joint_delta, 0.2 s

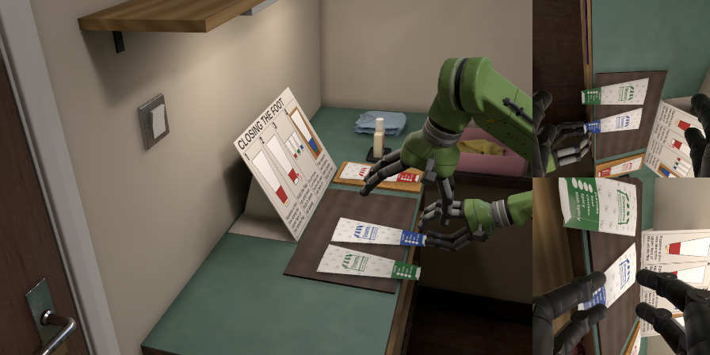R joints -47 -11 56 50 -39 -64 82, 598 110 851, 92 -1 -40, 40 0 92, 28, tips 18 -22 147, 18 22 147, -18 22 147, -18 -22 146. L joints 23 30 72 26 138 148 -72, 628 348 1064, 32 -18 -93, 95 6 32, 126, tips 19 74 147, 18 -74 146, -18 -74 146, -18 74 146. Torso joints 631. Base. Camera 542 1229 1572, 33 -82 -46, -94 -34 -6

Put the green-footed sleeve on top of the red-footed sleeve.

R435587418453408476618500i500500500m500500500r500500500 Lt500501500i500500499m500500500r500500500
